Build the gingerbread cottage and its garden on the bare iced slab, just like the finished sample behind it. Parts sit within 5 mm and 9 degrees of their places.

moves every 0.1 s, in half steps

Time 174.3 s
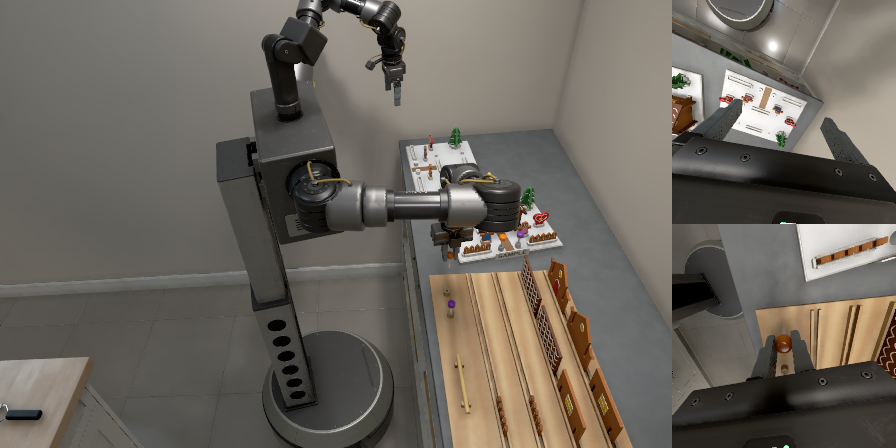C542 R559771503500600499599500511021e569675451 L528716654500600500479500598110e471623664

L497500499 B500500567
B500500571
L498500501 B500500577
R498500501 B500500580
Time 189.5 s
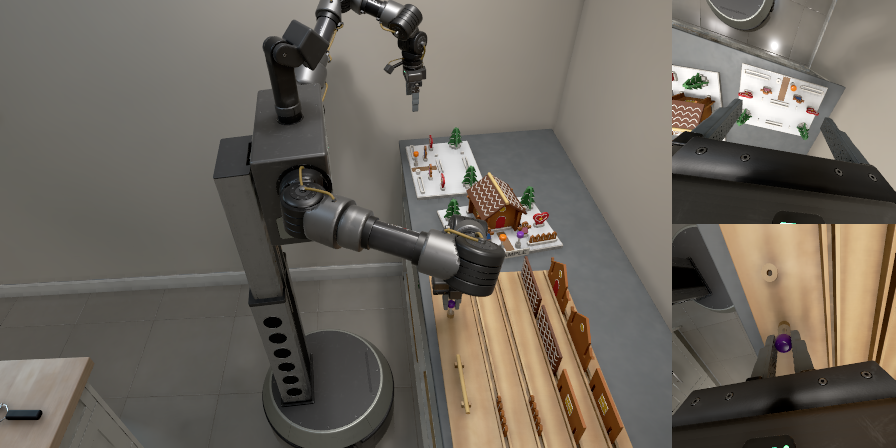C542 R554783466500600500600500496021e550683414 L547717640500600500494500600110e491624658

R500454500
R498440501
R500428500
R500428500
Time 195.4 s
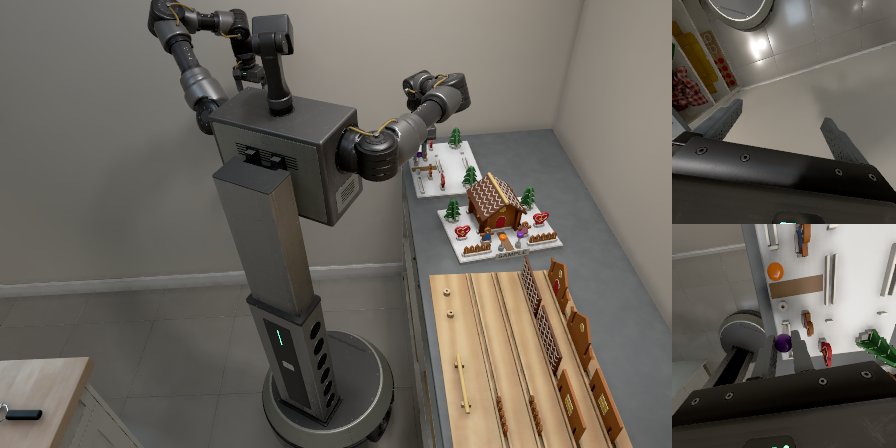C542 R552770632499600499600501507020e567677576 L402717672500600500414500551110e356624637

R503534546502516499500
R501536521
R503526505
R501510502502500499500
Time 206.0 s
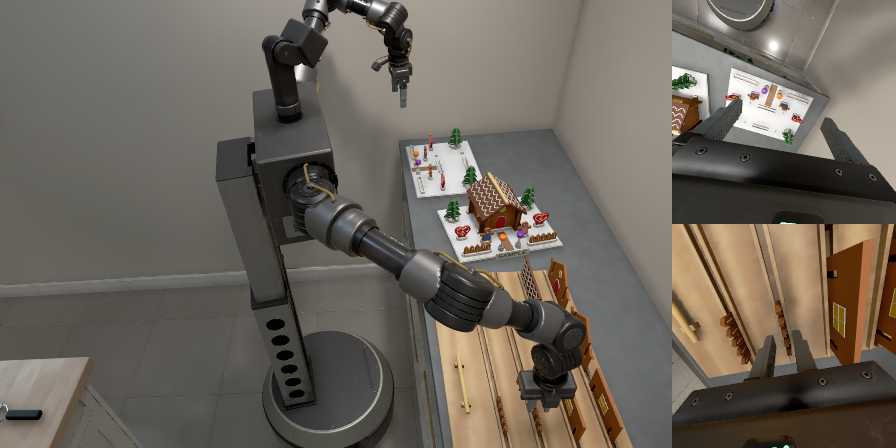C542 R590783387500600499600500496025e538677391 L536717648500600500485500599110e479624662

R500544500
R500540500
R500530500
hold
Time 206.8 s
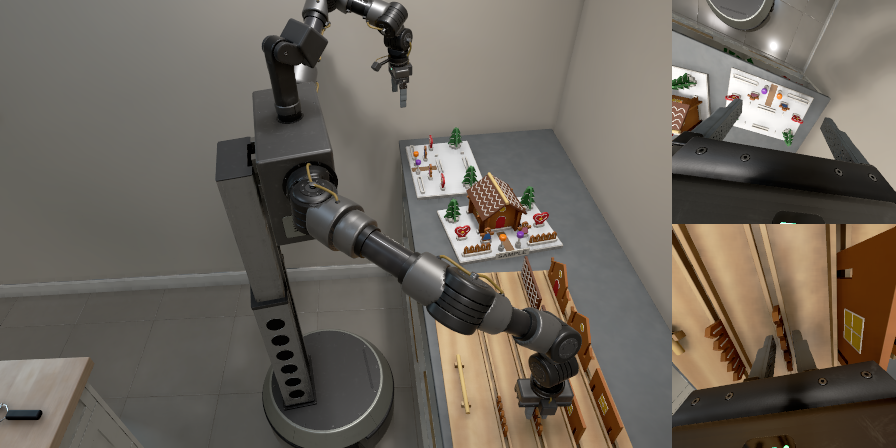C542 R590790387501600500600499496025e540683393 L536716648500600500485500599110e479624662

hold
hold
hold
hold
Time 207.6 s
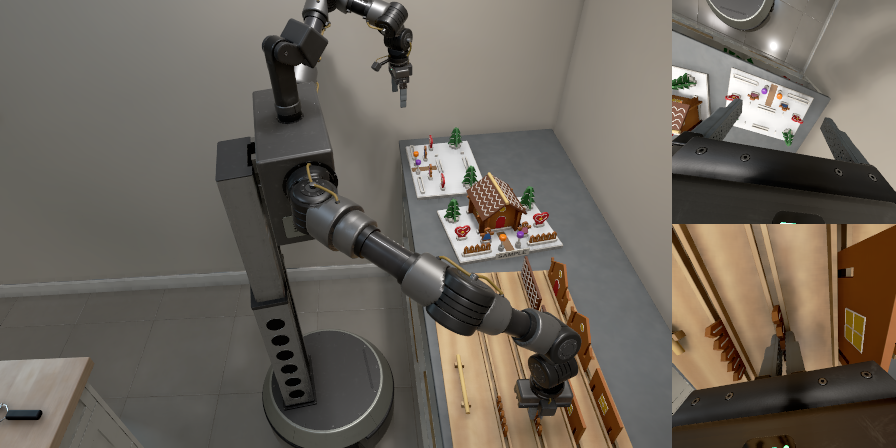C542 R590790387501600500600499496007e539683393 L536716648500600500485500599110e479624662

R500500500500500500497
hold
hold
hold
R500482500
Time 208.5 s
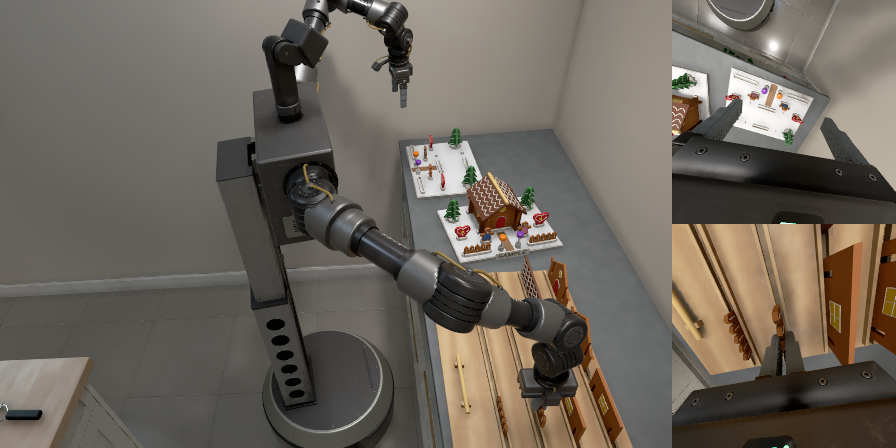C542 R590776387501600500600499496007e537676389 L536717648500600500485500599110e479624662

R500388500
R500390500
R500398500
R500422500
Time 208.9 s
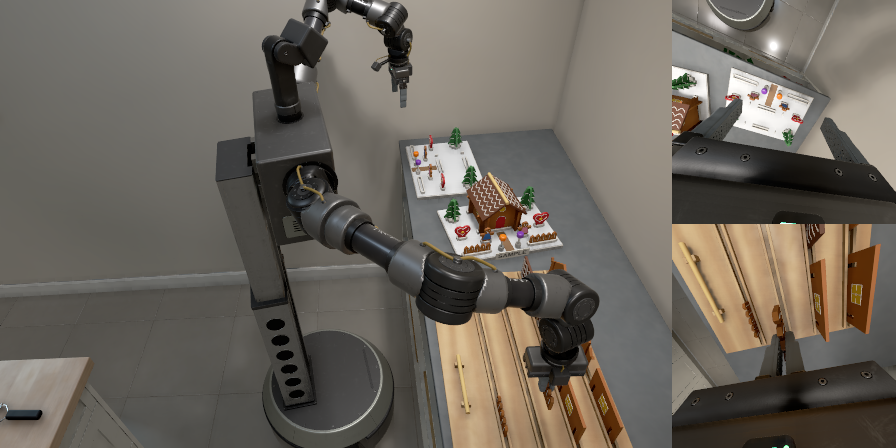C542 R590755387501600500600499496007e532665386 L536716648500600500485500599110e479624662

R500446500
R500472500
hold
hold
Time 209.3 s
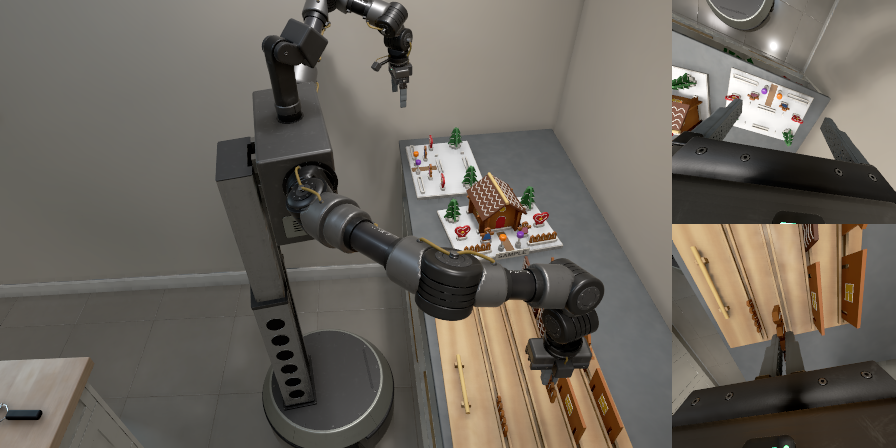C542 R590750387501600500600499496007e531661386 L536716648500600500485500599110e479624662

hold
hold
B500500502
B500500507
B500500515
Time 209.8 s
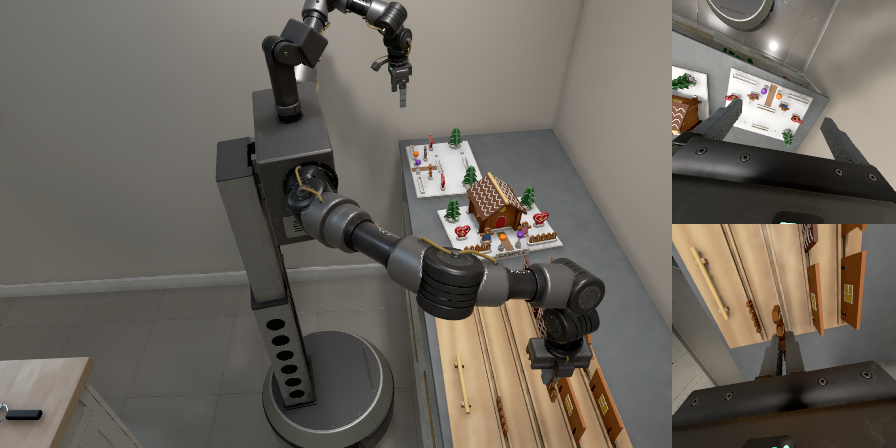C542 R591750388501600500600499497007e532661386 L535716649500600500484500599110e478624662

B500500524
R500498504 B500500532
L498500504 B500500539
R500498504 B500500546
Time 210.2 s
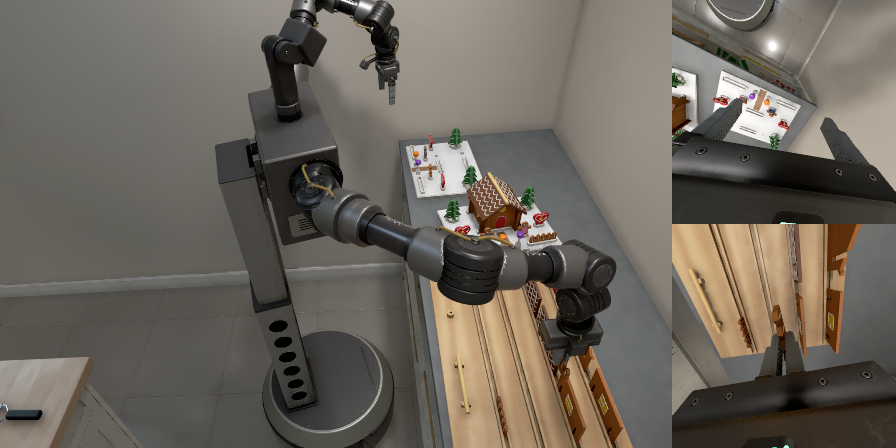C542 R602750402501600500600499506007e544661395 L524716656500600500476500597110e466624664

L497500502 B500500553
B500500559
R499498503 B500500565
L498500501 B500500570
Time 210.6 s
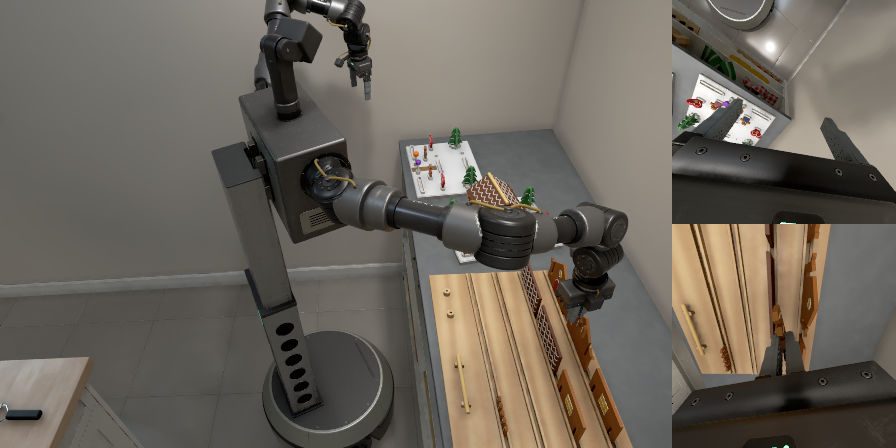C542 R620750430501600501597499523007e564661414 L499716668500600500460500592110e441624666

B500500575
B500500578
R500500500 B500500580
R500500500 L497500499 B500500583
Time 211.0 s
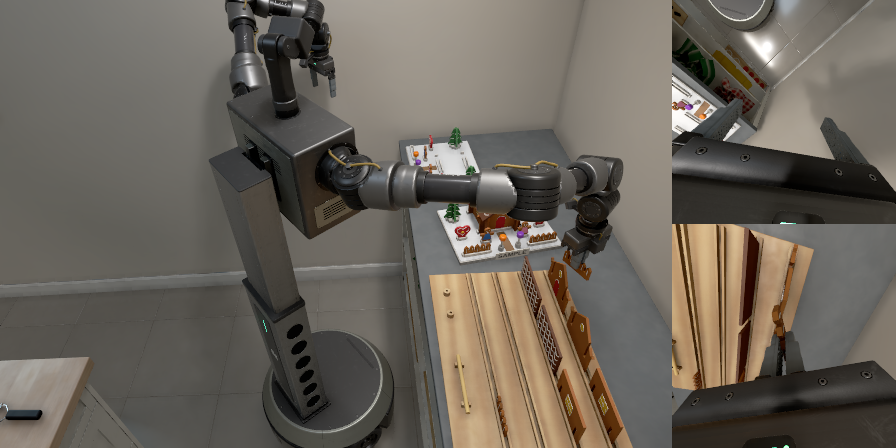C542 R635750473501600501590499544007e585661444 L464717677500600500440500580110e407624661

B500500585
R498498501 B500500585
R498498501499500498500 B500500585
B500500584
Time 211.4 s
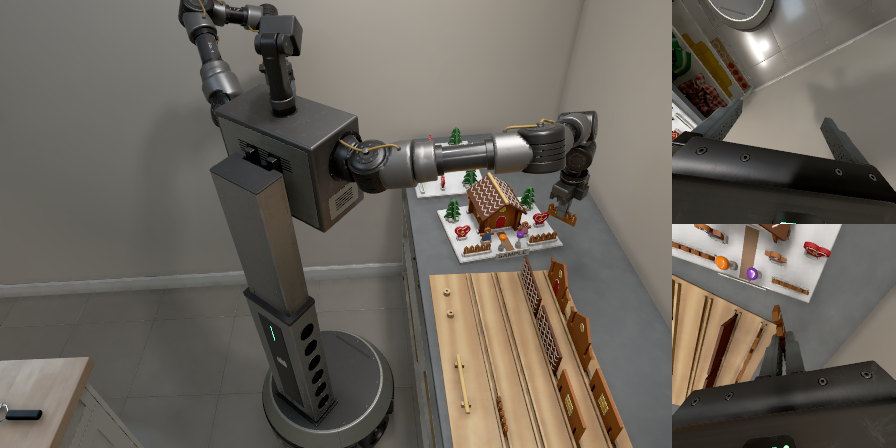C542 R641750523501600500576499565007e599661482 L423717676500600500422500562110e372624648

B500500581
R501500497 B500500580
B500500576
B500500572
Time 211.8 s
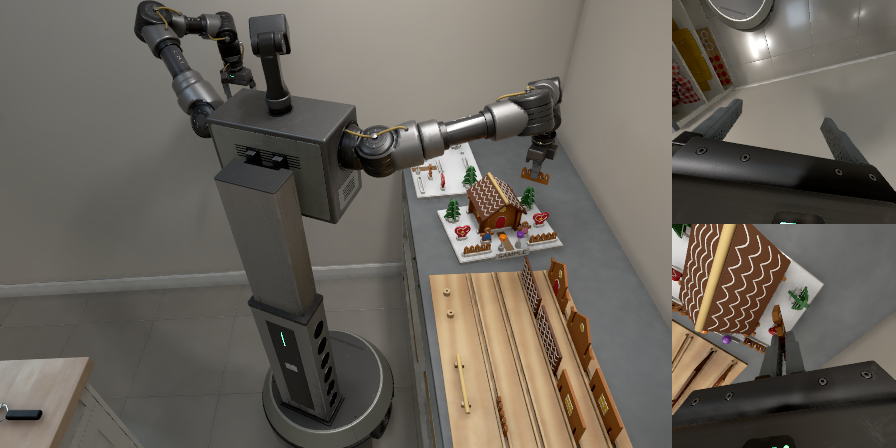C542 R635750569501600500558499581007e603661519 L387717667500600500409500542110e345624628

B500500569
B500500563
R501500497 B500500556
B500500550
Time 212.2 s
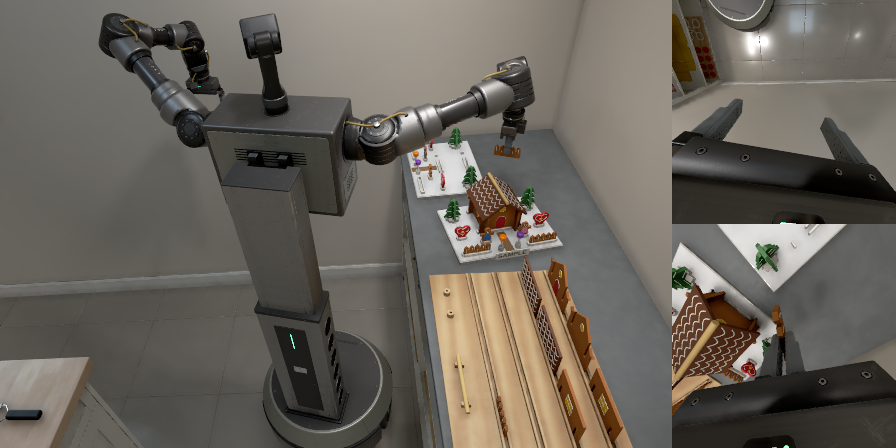C542 R622750604501600501542499591007e601661549 L360717654500600500403500524110e326624607

L503498501 B500500542
B500500535
R502500499 B500500528
R503500498 B500500520
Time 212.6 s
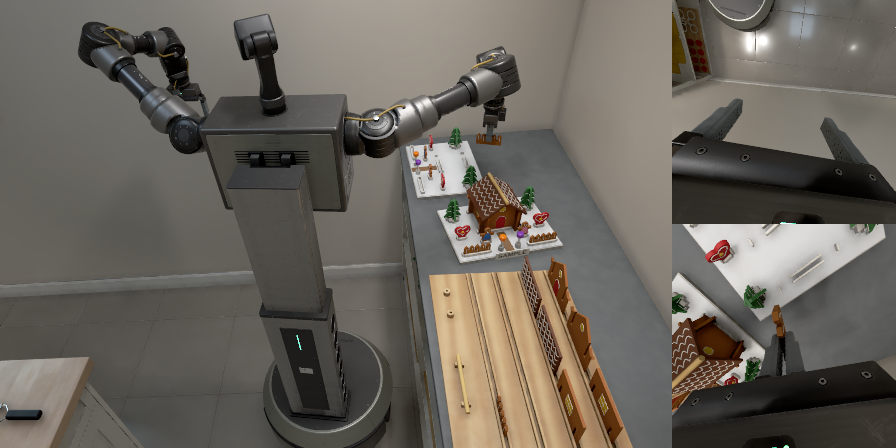C542 R612750623501600501532499595007e597661566 L346716644500600500401500514110e317624594

L502500499 B500500512
R502500496 L503500501
hold
hold
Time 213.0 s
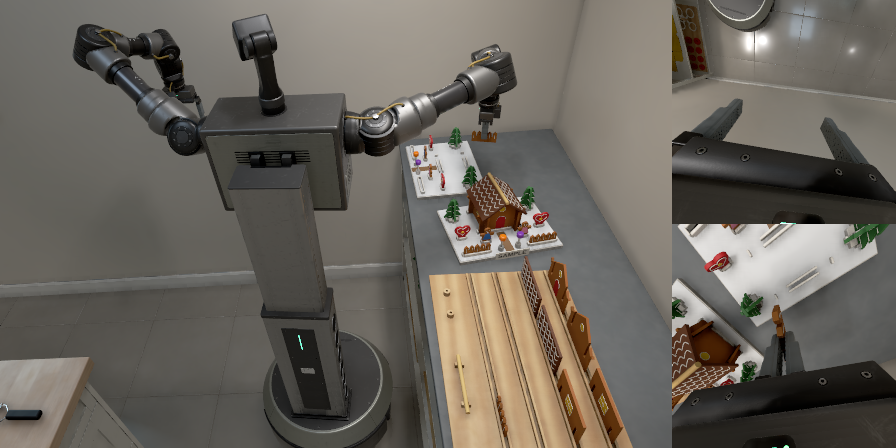C542 R610750626501600501530499595007e596661569 L344717642500600500401500512110e316624591

hold
hold
hold
R487500509500504500500
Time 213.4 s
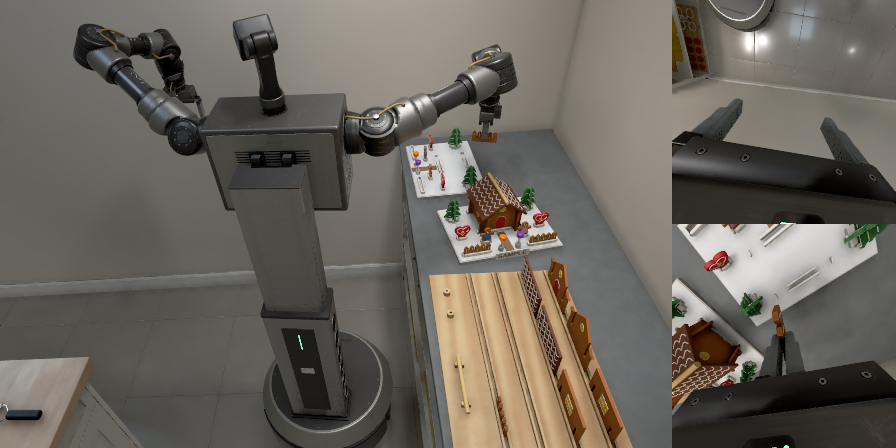C542 R610750626501600501530499595007e596661569 L344717642500600500401500512110e316624591

R471504521500512500500
R450506540500522500500
R432508554500534500500
R415510564500546500500
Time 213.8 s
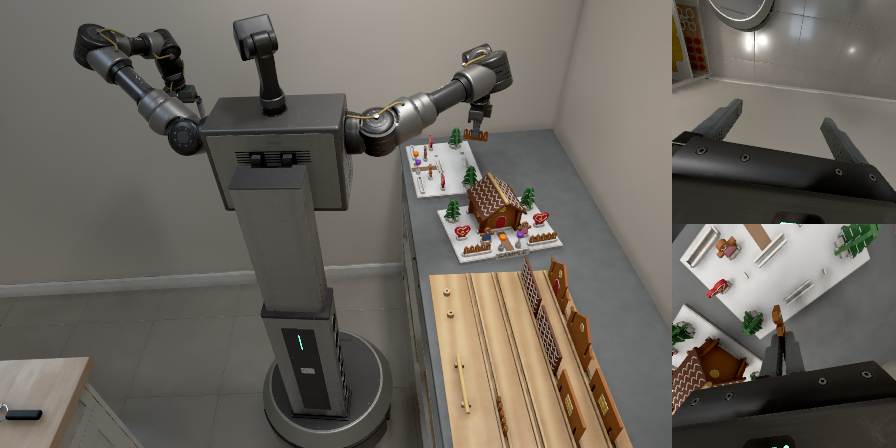C542 R601751632501600501543499590007e593662575 L344716642500600500401500512110e316624591

R409512569500558500500
R407512570500564500500
R410510568501566502500
R410510568501568502500
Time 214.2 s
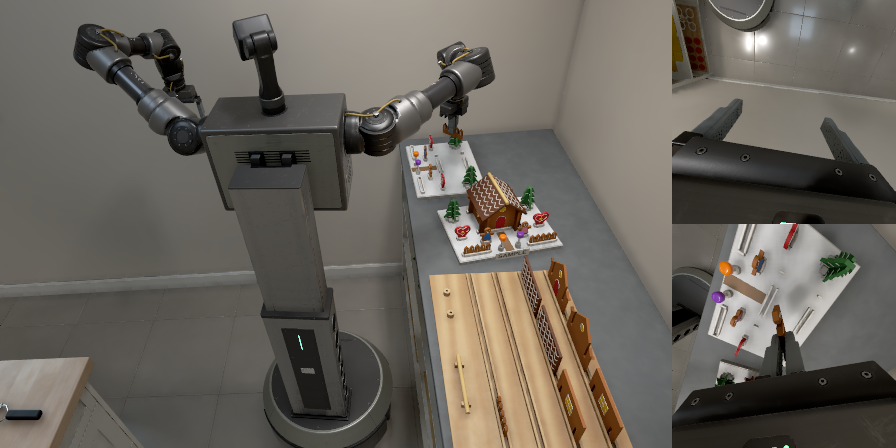C542 R583754646501600500576499565007e584665588 L344717642500600500401500512110e316624591

R412512567501568502500
R410516570500566500500e428506573
R411522569500564500500
R418534565500558500500
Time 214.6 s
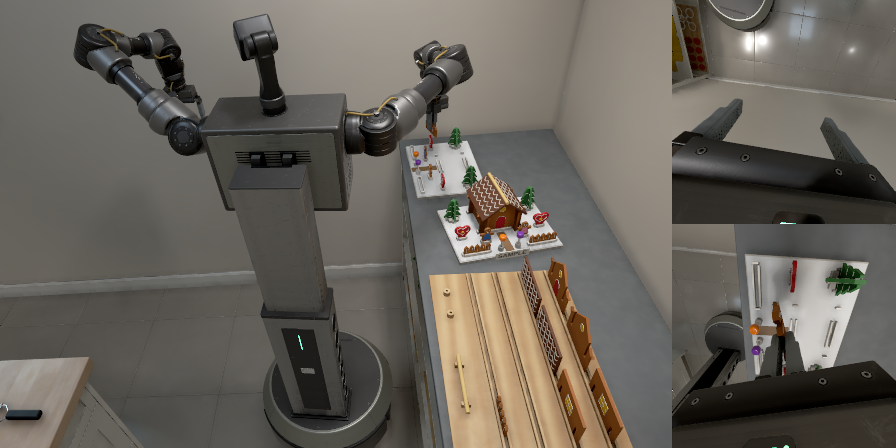C542 R565757660501600500597500525007e570668603 L344716642500600500401500512110e316624591

R428550554501548502500
R448562541500528500500
R465570527
R479574516
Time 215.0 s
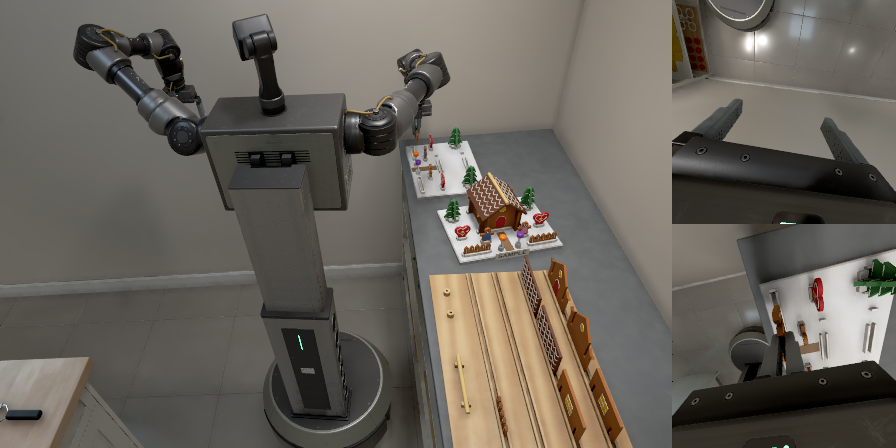C542 R553769669500600499600500502007e557677612 L344717642500600500401500512110e316624591

R488574510
R493564504
R497548502
R500526500
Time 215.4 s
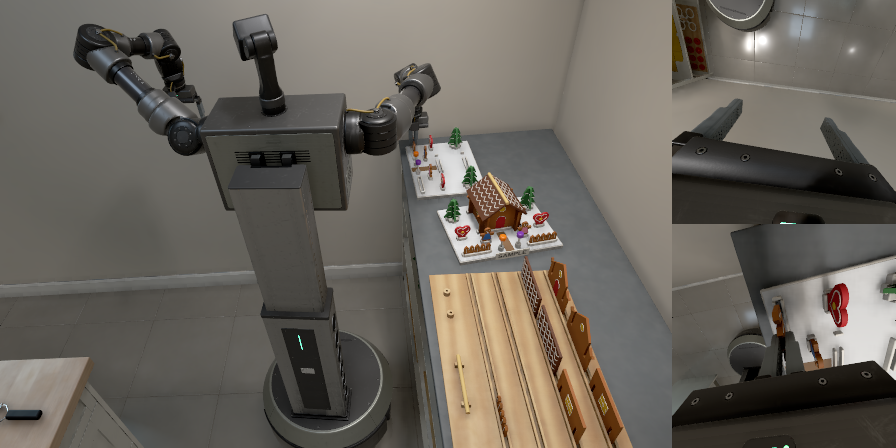C542 R552781670500600499600500502007e551687614 L344717642500600500401500512110e316624591

R502510499
hold
hold
R500500500
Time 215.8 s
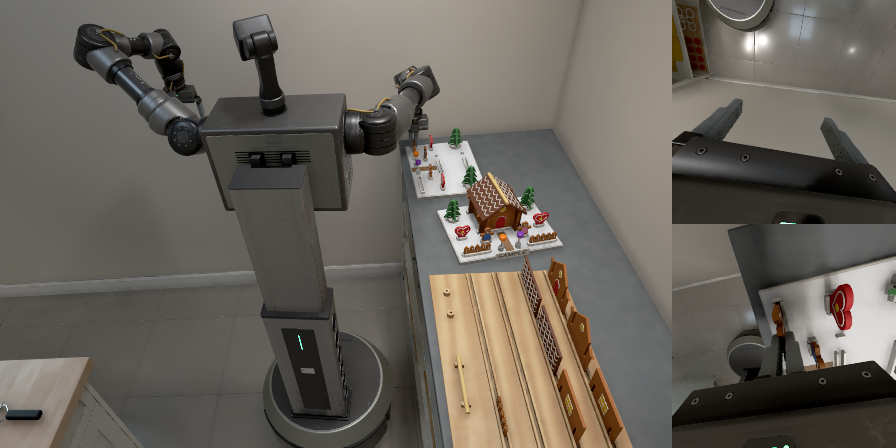C542 R552783670500600499600500502007e550688614 L344716642500600500401500512110e316624591

R501504502503502501500
R501508502
R500510500
R500510500
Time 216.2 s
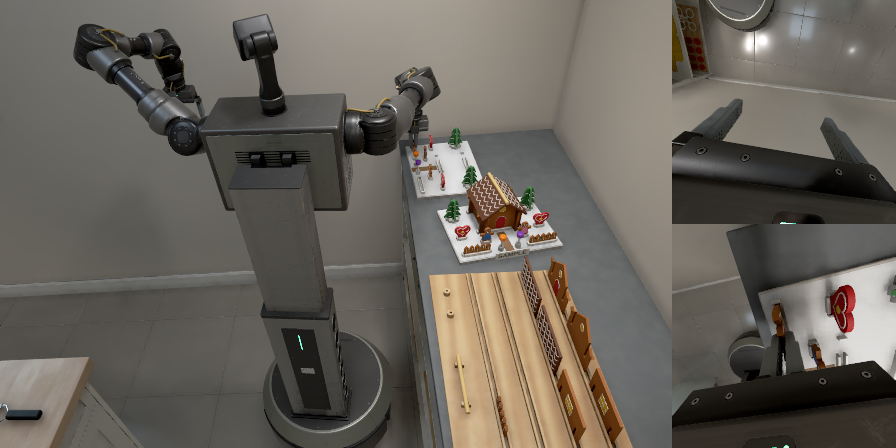C542 R552784670500600501600500501007e551688614 L344716642500600500401500512110e316624591

R499510498
R499510498
R500508500
R500508500
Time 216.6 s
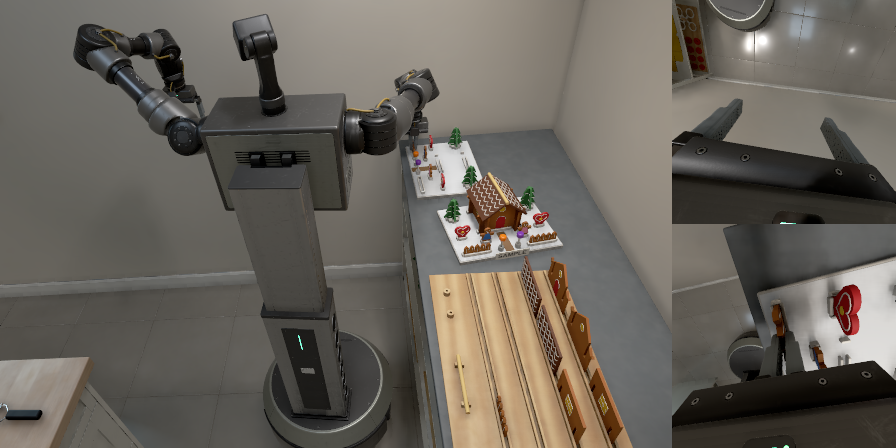C542 R552786670500600500600500502007e550690614 L344717642500600500401500512110e316624591

R500510500
R500510500
R500510500
R500508500
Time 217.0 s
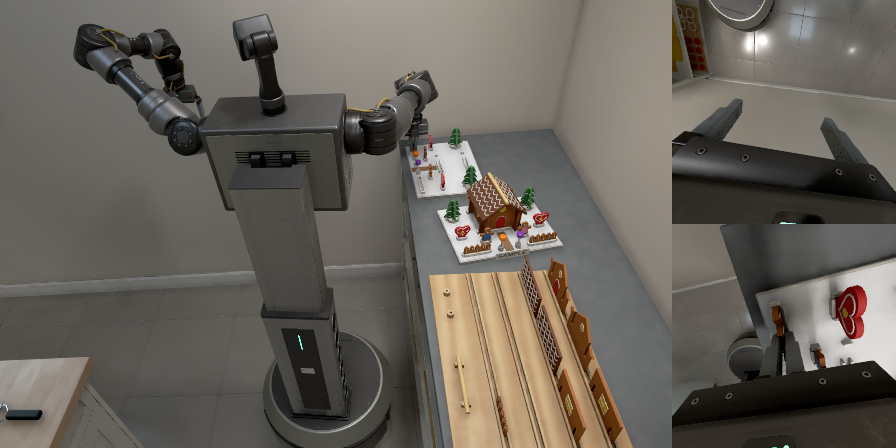C542 R552788670500600500600500501007e549691614 L344716642500600500401500512110e316624591

hold
hold
R500502500500500500518
hold
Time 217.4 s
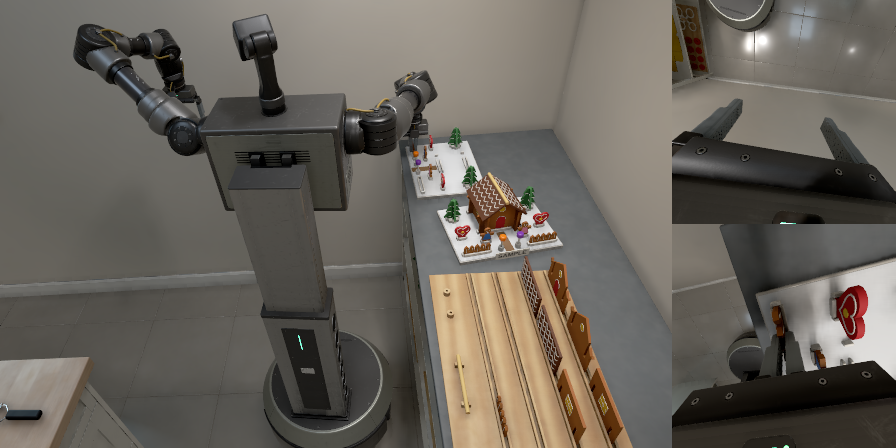C542 R552788670500600500600500502009e549692614 L344716642500600500401500512110e316624591

hold
hold
R500496500
R502482499
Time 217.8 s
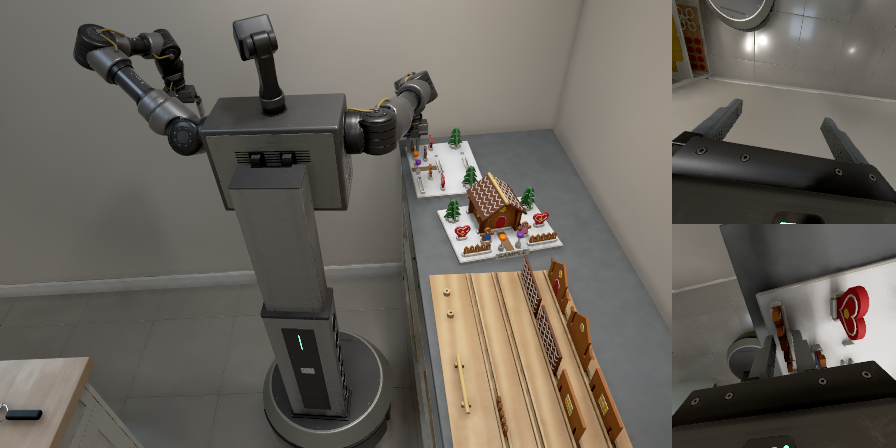C542 R552788670500600500600500502025e549692614 L344717642500600500401500512110e316624591

R503462498500498500500
R511436488500494500500
R521418474500486500500
R538410456500470500500
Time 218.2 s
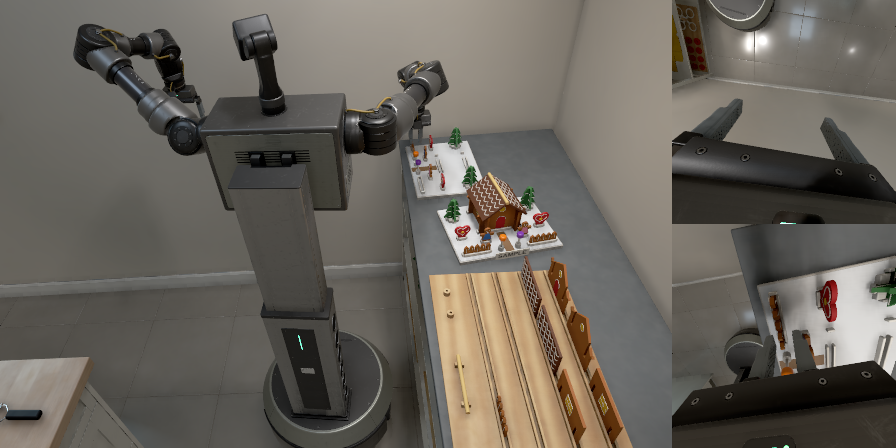C542 R554775667500600501600500508025e557683611 L344717643500600500401500512110e316624591

R552414440498456501500
R561416432498444501500
R561420429498440501500
R557422434498442501500
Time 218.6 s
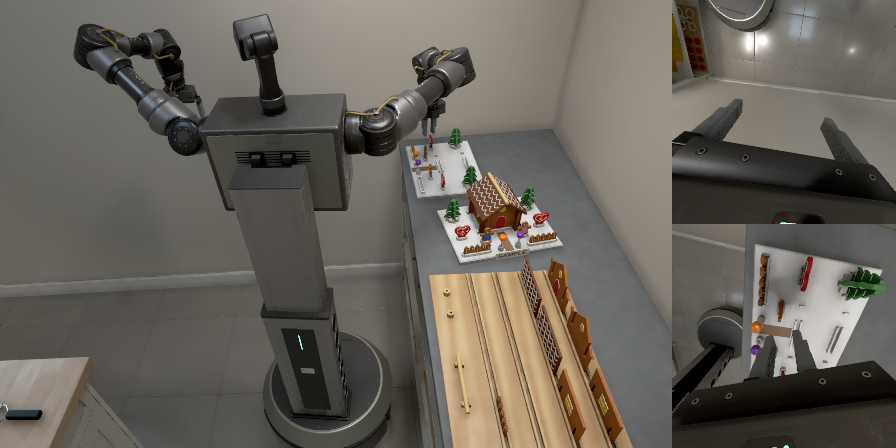C542 R566759654500600501590500544025e574669599 L344716642500600500401500512110e316624591

R551428438498450501500
R541444452498466501500
R529462467497480499500
R515480483
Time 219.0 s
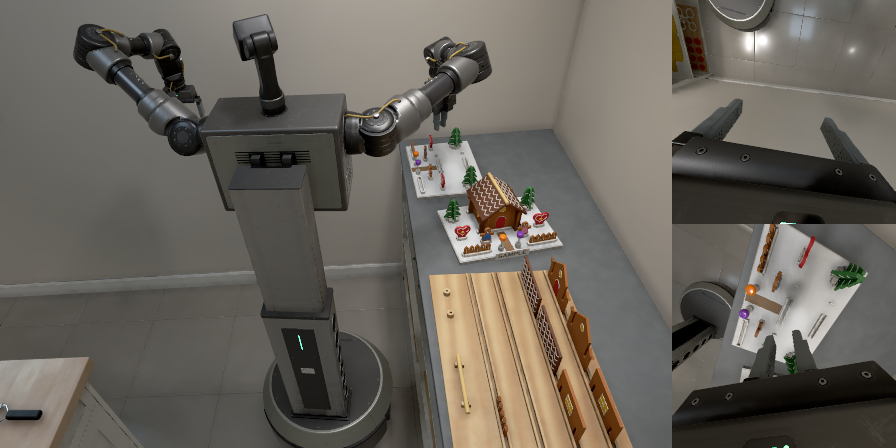C542 R574748645500600500578500563025e583661589 L344716642500600500401500512110e316624591

R506492494500496500500
hold
R500500500500500500500
hold
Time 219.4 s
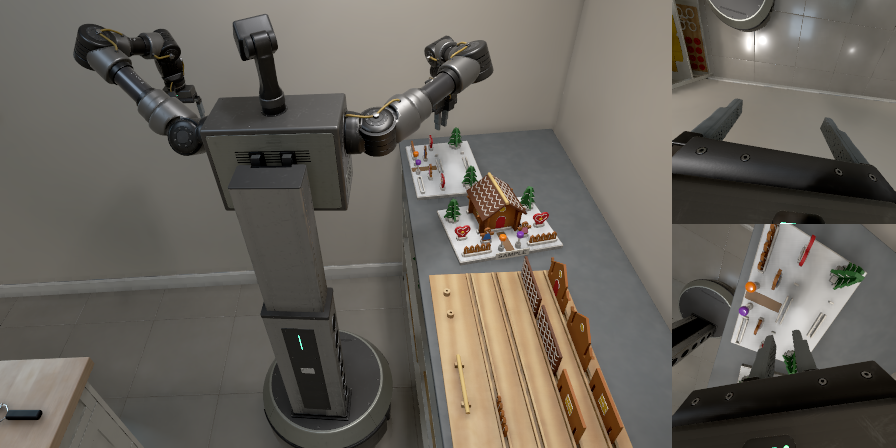C542 R574748645500600500577500563025e584660588 L344717642500600500401500512110e316624591

B500500499
B500500494
B500500486
B500500477
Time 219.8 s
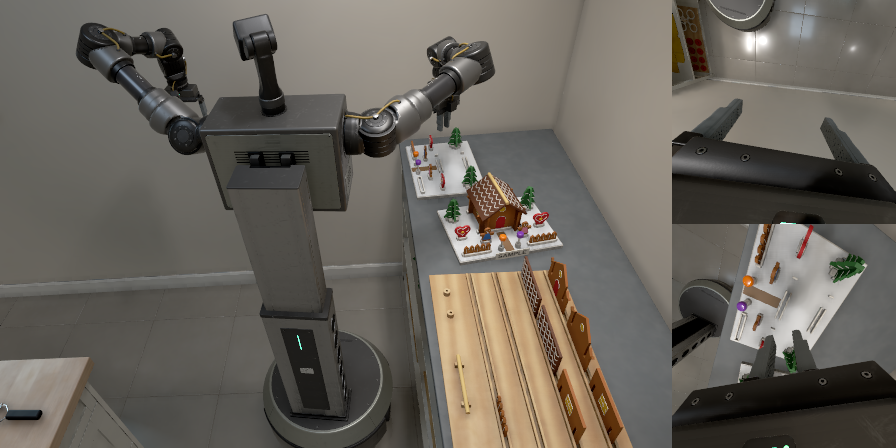C542 R577748642500600500579500561025e585660586 L347717645500600500401500514110e317624593

R504502500 B500500470
L504498500 B500500463
R503500498 B500500456
R501500497 L503500501 B500500449
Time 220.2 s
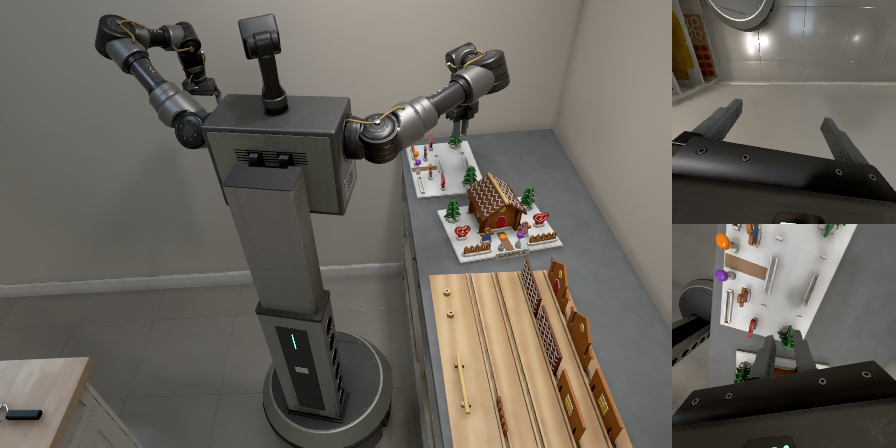C542 R591748625500600500586500552025e591660570 L363716655500600500403500526110e326624606

R501500497 B500500443
B500500438
L502498499 B500500432
B500500428
